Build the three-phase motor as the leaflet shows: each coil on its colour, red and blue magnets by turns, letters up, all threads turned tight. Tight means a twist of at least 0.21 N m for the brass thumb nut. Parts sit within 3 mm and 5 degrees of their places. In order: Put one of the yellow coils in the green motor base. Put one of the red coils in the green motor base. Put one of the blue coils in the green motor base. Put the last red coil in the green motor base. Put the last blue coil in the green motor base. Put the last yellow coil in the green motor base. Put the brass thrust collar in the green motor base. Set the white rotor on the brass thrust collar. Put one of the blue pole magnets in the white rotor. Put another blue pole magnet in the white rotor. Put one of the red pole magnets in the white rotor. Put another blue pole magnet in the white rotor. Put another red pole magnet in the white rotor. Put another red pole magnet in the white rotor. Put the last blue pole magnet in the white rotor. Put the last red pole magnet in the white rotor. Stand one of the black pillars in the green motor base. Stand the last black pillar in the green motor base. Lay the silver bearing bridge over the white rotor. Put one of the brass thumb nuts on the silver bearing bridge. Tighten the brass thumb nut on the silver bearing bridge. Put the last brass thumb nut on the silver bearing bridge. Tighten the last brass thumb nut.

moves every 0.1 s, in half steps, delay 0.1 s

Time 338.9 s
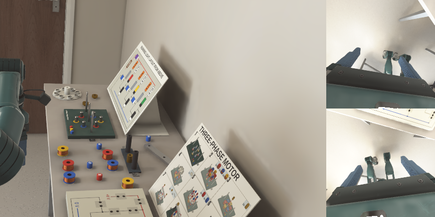C524 R423652497500600500566500425110e439610424 L357661588500600500567500426110e286621567

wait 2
R495502503501500502500
R488504505503502505500
R483506509505504510500e501500496
R475506513508506515500e500500494
R468506515511508520500e502502494
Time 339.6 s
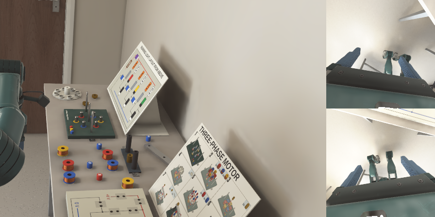C524 R419653499493600504564508423110e439610424 L357661588500600500567500426110e286621567

R461508519511512524500e504504493
R456506522512516529500e504504493
R449502524513518533500e505504491
R443496529514520538500e505504491
R440492532514524542500e505506491
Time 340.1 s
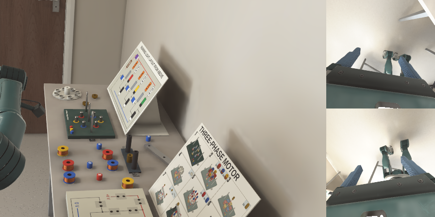C524 R407654505467593518547532418110e440611422 L357661588500600500567500426110e286621567

R441486534513530546500e506508487
R443476537512534552500e506508487
R448468541510538555500e506508487
R455462545507544559500e507508485
R468456549504548564500e507508483
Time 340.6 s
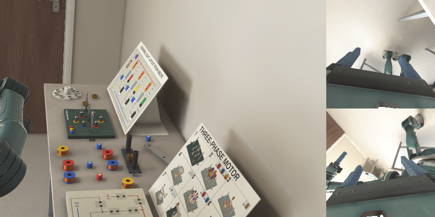C524 R392647515438567541497551414110e441613419 L357661588500600500567500426110e286621567

R484452552502554568500e509510484
R503452553497558570500e508510481
R522456553492562573500e508512481
R543462551490566574500e508512481
R565468549486570579500e508512481
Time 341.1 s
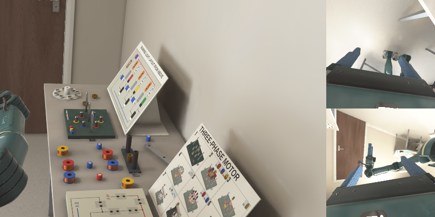C524 R394635529439528574428521434110e443615415 L357661588500600500567500426110e286621567

R585472545480574588500
R603476540475578603500
R614474530475578616500
R616478518477574625500
R609486506481568626500
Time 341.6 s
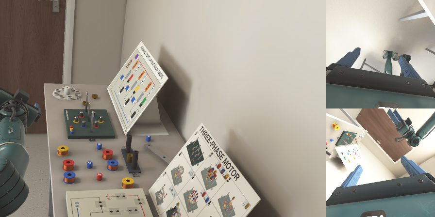C524 R421628539485511598429430497110e445618411 L357661588500600500567500426110e286621567

R600498495485566625500
R593512482488566624500
R587526470488568622500e504508493
R583538454487572617500
R574546441484574606500
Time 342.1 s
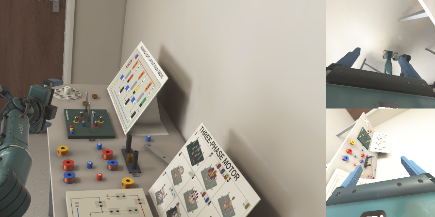C524 R446632533524532592542411520110e446620409 L357661588500600500567500426110e286621567

R563552429483574591500e502506488
R550552419481570578500e502508486
R535550412479566569500e502508488
R521544410477562562500e501506490
R508540411476560558500e503508490
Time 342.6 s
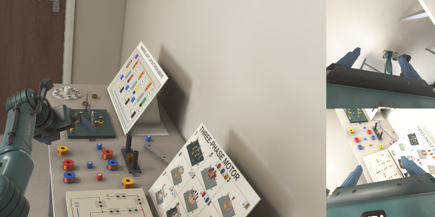C524 R458646512536571561593465486110e446623405 L357661588500600500567500426110e286621567

R497534413476556551500e503506490
R488528415473550546500e500504492
R483520418475546541500e500504492
R480512423474540536500e500504492
R478506428476536532500e500502494
